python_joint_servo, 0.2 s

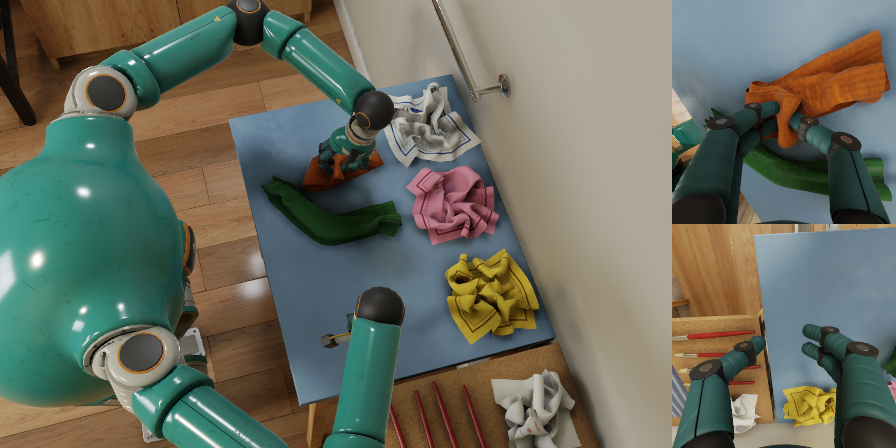R joints 113 84 -84 123 99 -80 -27, 429 -237 880, -1 0 -100, -1 100 0, 40, tips 0 -29 145, 12 28 147, -12 28 147. L joints 94 53 -67 91 -90 99 37, 494 172 797, -23 9 -97, 90 -35 -25, 7, tips 0 12 144, 12 -12 146, -12 -12 146. Torso joints 390. Base. Camera 228 -532 2180, 15 38 -91, 96 -27 5
right.servo_j([1.965, 1.466, -1.463, 2.152, 1.731, -1.398, -0.469])
right.gripper.move(0.040)
right.move_thumb(0.000, -0.029, 0.145)
right.move_index(0.012, 0.028, 0.147)
right.move_middle(-0.012, 0.028, 0.147)
left.servo_j([1.645, 0.931, -1.164, 1.593, -1.565, 1.729, 0.651])
left.gripper.move(0.007)
left.move_thumb(0.000, 0.012, 0.144)
left.move_index(0.012, -0.012, 0.146)
left.move_middle(-0.012, -0.012, 0.146)
torso.move(0.390)
base.move(0.000, 0.000, 0.000)

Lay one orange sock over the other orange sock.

right.servo_j([1.967, 1.466, -1.462, 2.154, 1.732, -1.399, -0.468])
right.move_thumb(0.000, -0.030, 0.145)
right.move_index(0.012, 0.029, 0.147)
left.servo_j([1.612, 0.998, -1.137, 1.720, -1.634, 1.634, 0.697])
left.gripper.move(0.008)
left.move_thumb(0.000, 0.013, 0.145)
left.move_index(0.012, -0.013, 0.146)
left.move_middle(-0.012, -0.013, 0.146)
